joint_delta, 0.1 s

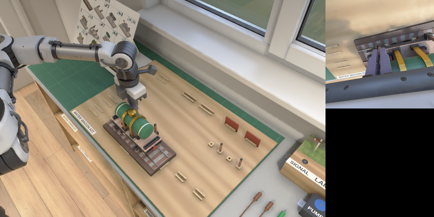R joints -65 89 93 124 -88 -89 130, 638 19 118, -1 0 -100, -17 -99 0, 5. Torso joints 641. Base. Camera 236 -476 817, 49 44 -75, 62 -78 -5

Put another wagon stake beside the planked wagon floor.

R500500501500501500500511 B500500500
